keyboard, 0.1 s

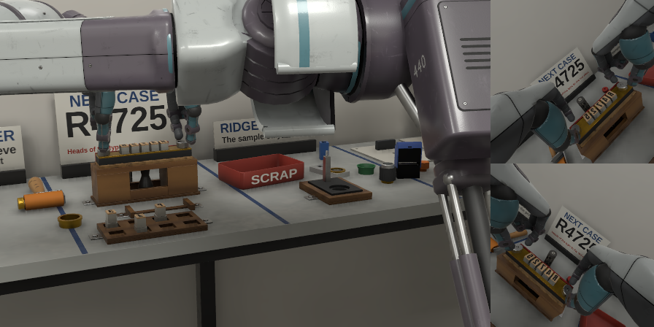R -132 311 1525, -4 100 4, -53 -5 84, 10, tips 19 37 153, 24 79 155, 9 55 89. L -291 309 1463, -1 100 7, 14 7 -99, 10, tips 21 -37 153, 23 -80 155, 9 -54 87. Base. Camera 1240, 0 24 97, 100 1 0

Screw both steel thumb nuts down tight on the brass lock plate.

R> z8 thumb -2 3 0 index 1 -2 -1 L> z7 thumb 0 -3 -1 middle 0 0 1 B 0 0 0.1
